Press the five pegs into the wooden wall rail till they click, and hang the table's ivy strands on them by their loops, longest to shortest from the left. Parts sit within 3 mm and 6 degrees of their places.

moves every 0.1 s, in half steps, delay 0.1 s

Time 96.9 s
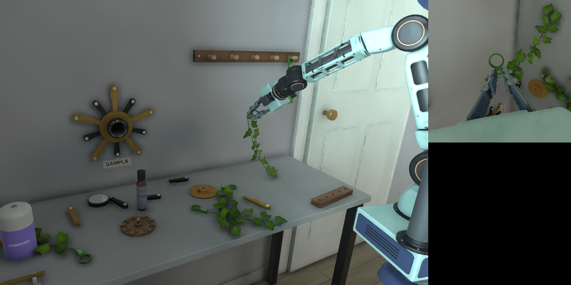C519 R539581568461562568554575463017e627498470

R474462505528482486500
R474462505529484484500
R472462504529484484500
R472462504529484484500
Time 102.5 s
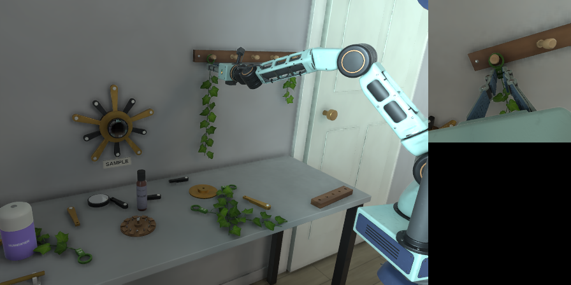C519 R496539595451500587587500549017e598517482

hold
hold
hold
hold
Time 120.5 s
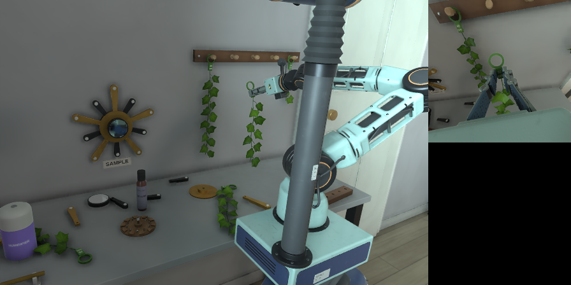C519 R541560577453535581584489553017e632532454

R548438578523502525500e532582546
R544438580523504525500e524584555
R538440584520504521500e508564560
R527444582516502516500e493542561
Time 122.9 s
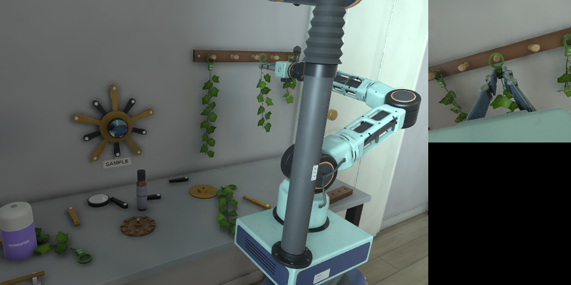C519 R554536610451500587587500549017e634549475

hold
hold
R492500514
R485502526
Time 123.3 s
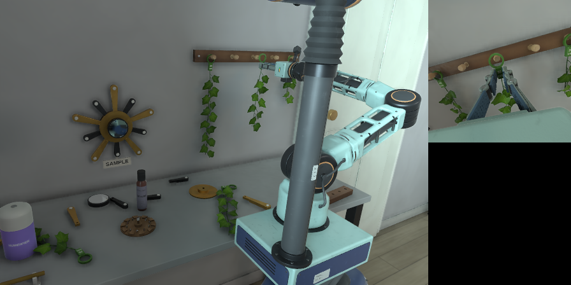C519 R554536611451500587587500549017e634549475

R479502532
R482500531
R484500532
R482500531
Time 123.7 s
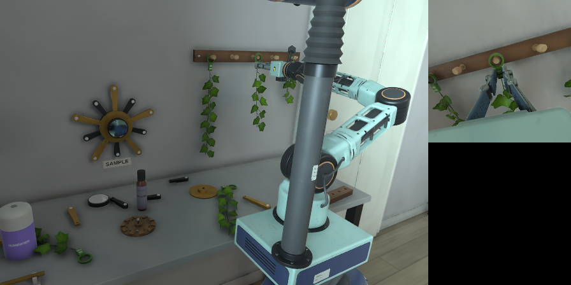C519 R550536618450501587587500550017e630549482

R482502527
R488508521
R495512513
R499512506
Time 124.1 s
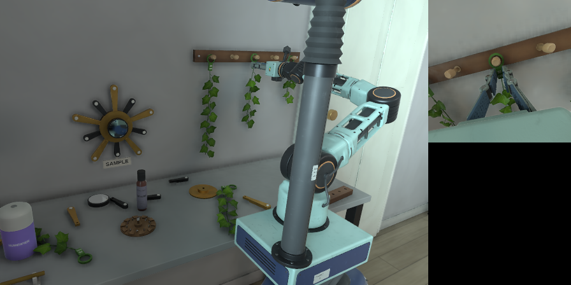C519 R547537623450501587587500550017e626549487

R499506502
hold
hold
hold
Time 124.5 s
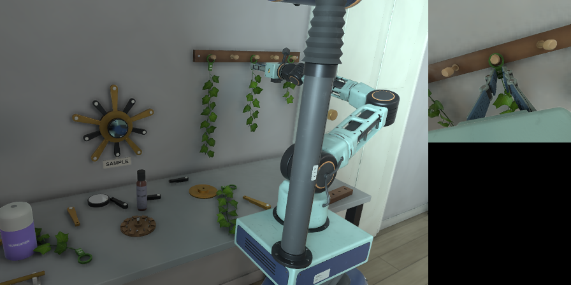C519 R546539624451500587587500549017e626552489

hold
hold
hold
hold
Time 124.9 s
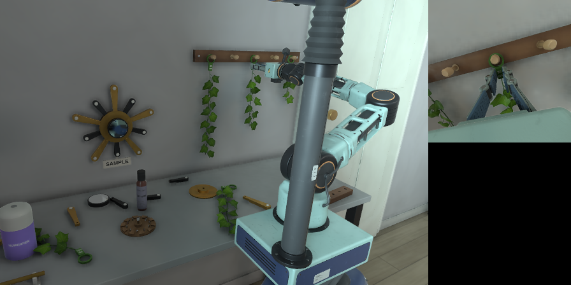C519 R546539624451500587587500549017e626552489

hold
hold
hold
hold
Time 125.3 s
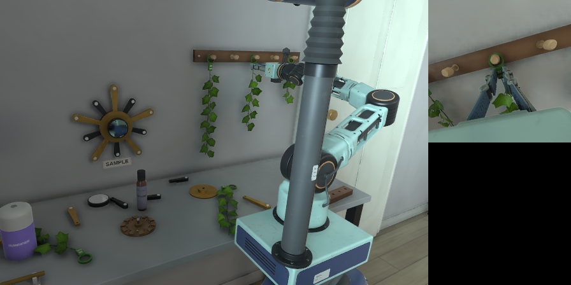C519 R546539624451500587587500549017e626552489

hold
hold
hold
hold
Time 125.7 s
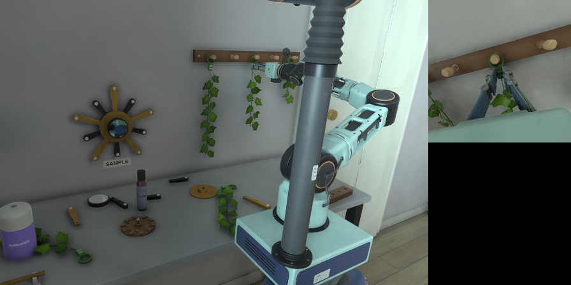C519 R546539624451500587587500549017e626552489

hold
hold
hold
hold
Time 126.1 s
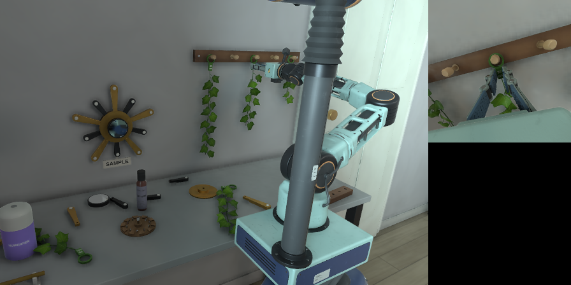C519 R546539624451500587587500549017e626552489

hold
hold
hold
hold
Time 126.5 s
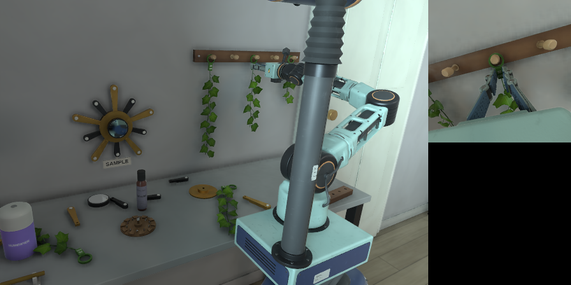C519 R546539624451500587587500549017e626552489

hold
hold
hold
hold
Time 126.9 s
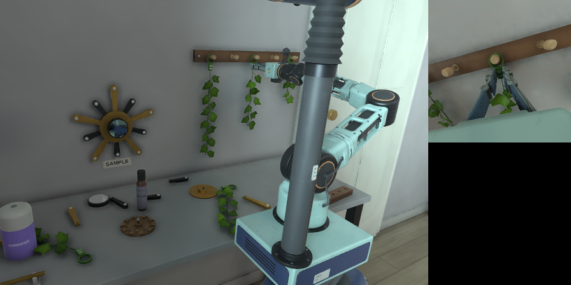C519 R546539624451500587587500549017e626552489

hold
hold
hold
R500500500500500500525
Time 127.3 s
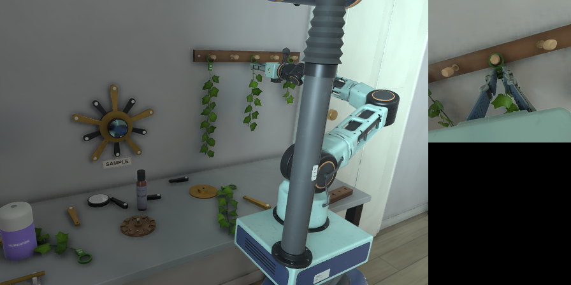C519 R546539624451500587587500549017e626552489

hold
hold
hold
hold
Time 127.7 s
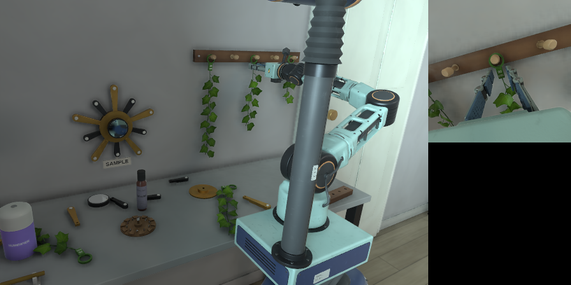C519 R546539624451501587587500549036e626552489

hold
R501500498
R511500481
R524502458
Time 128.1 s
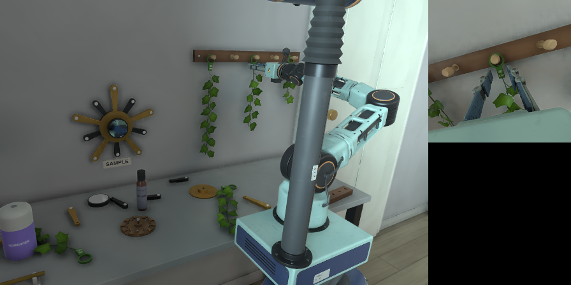C519 R546539623450501587587500550042e626552488

R526516434496500502500e544526451
R516538419489500503500e546530443
R502550428480500507500e531508449
R491552444469500510500e513478461
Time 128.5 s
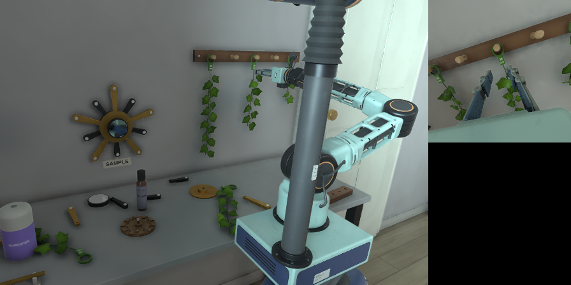C519 R551544608451504587587505549042e635557479

R483552458464502511500e501464473
R481552464464504511500
R481552464464506511500
R480550466464506511487
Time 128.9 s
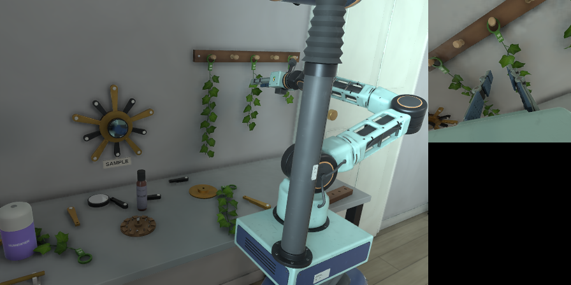C519 R548555599452522585587525543042e637552472

R478550467465508510500
R478550469465510510500e488480505
R477552468465510510500
R477550471467512509500
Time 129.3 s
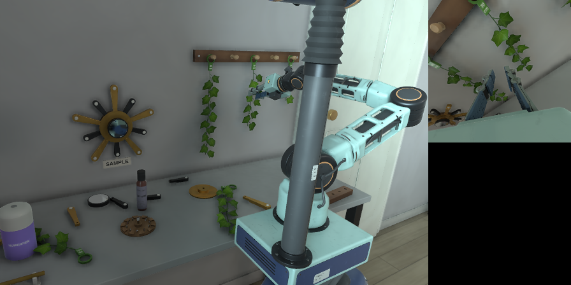C519 R544565592454538580587540530029e635547471

R477550471467514509500
R476552470466514508500
R477552471466516508500e479482520
R477550471468516507500
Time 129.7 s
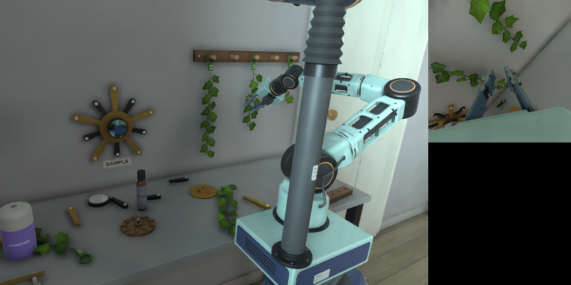C519 R539576585459555573585551509029e631541474

R476552470467518506500
R476550473468518504500
R476552473468520505500
R476552473469522505500
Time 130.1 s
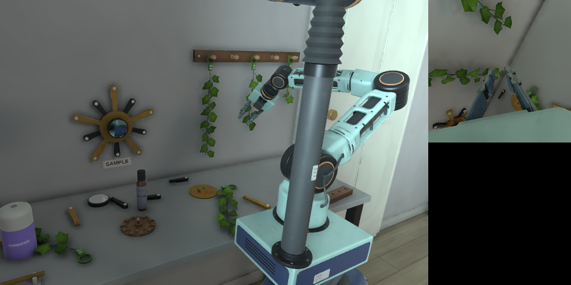C519 R533587579465570562582555485029e625537479

R477552471470522504500e468490532
R476550473471522502500
R476550473471522502500
R478550474471522502500
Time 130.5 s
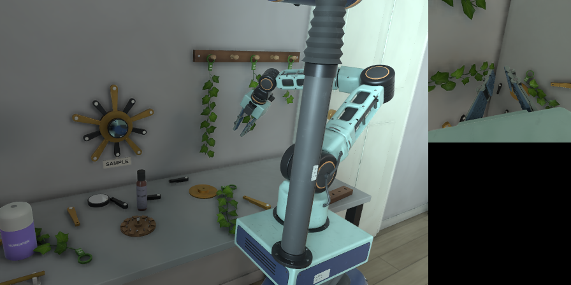C519 R528600572473583548575550456029e618534485

R479552472470524499500
R478552474471526498500
R477552475474526497500e458504541
R480554475474526497500e460512542
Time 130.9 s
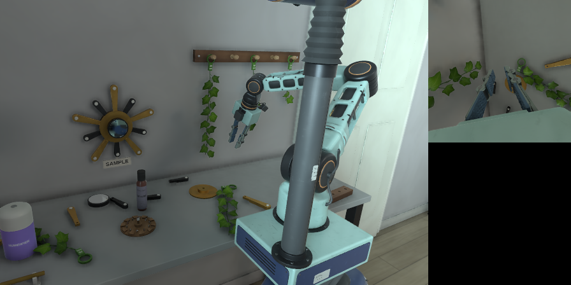C519 R523612566481592533564537433029e609532493

R482554476474526497500e458512541
R482554476475528495500e456516541
R482554478476528493500
R482556478477528492500
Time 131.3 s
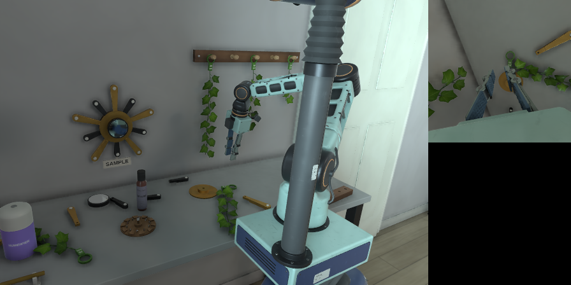C519 R519623561489597520552522417029e600535502

R482562478477528492500
R485570482480526491500
R491568488485518494500e467538534
R493560492492508498500e484534523
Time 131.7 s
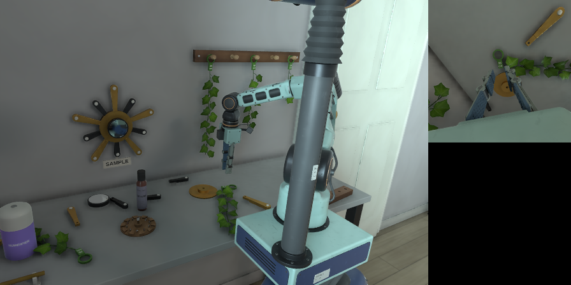C519 R515639556499600502532502405029e589540511

R498536496498504499500e492522514
R500512500
hold
hold
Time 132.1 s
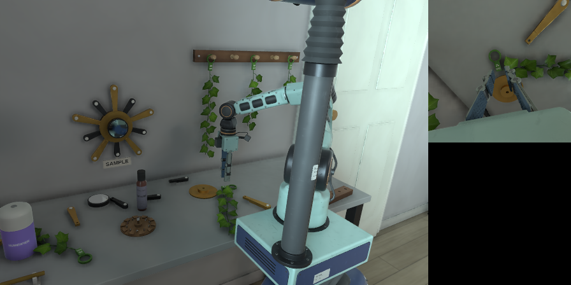C519 R515645556500600500529500404029e587546514

hold
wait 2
R502516504
R505532507
R505542507
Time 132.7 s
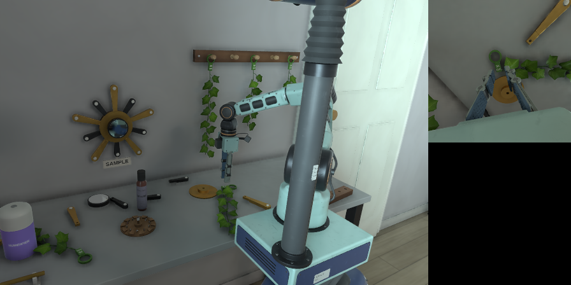C519 R515647556500600500529500404029e587546514

R503540506
R502534504500502500500
R502524501
R500512500
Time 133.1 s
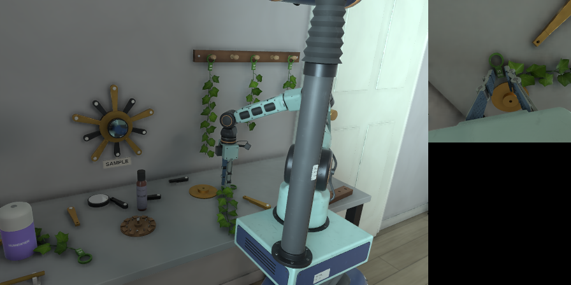C519 R516655557500600500529500404029e586550516

hold
hold
R500500500500500500485
hold
hold
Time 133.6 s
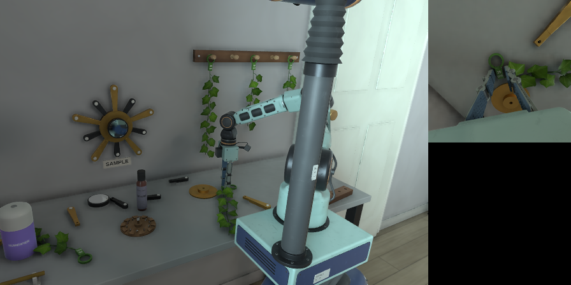C519 R516656557500600500529500404027e586551517

hold
hold
R500500500500500500496
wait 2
R500480500e506496497
R500458500500498500500
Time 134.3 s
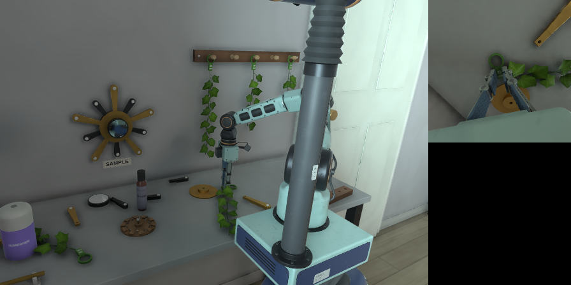C519 R516656557500600500529500404017e586551517

R502434501503494502500
R502418501509488505500
R501418503517480507500e534456464
R501432505520474509500
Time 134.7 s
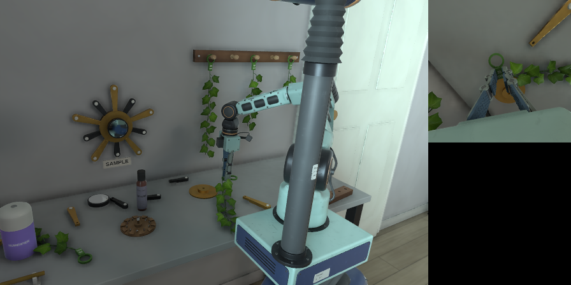C519 R516643557498600504533504406017e589543512

R503440506521472507500
R503440506523472508500
R505440507524472507500
R506442510525472505500e539480460
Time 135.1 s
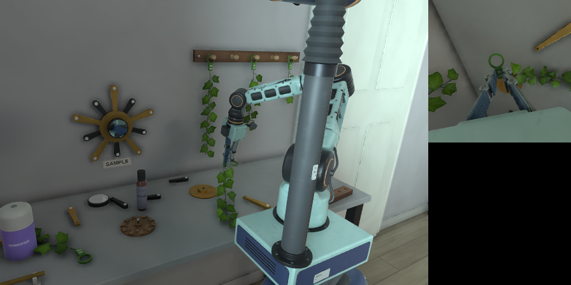C519 R516630559491598517548519415017e597535503

R505442512525472505500e539484460
R506442510526474503500e537484459
R507440511527476501500e535486458
R506440513527474501500
